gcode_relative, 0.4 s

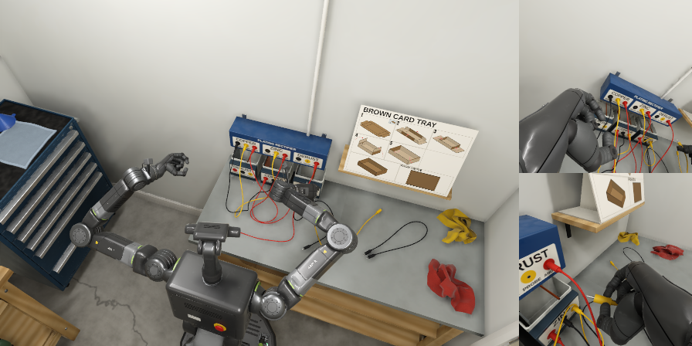R 574 -211 223, 55 4 -84, 22 -97 10, 1, tips 16 34 106, 19 56 108, 6 45 63, -10 43 56, -22 42 51. L 427 260 372, 30 -85 -42, -94 -34 0, 10, tips 17 -29 106, 18 -65 108, 6 -43 74, -10 -40 66, -21 -39 59. Base. Camera -363 -320 1602, 56 20 -81, 32 -95 -1

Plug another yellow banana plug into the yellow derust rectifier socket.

T1 G91 G1 X49.3 Y29.6 Z10.4 A-2.3 B2.2 C-14.6 S0.1
T1 M100 (thumb) -1.1 -1.1 -0.1
T1 M100 (index) -0.4 1.1 0.1
T2 G91 G1 X0.0 Y1.0 Z-0.2
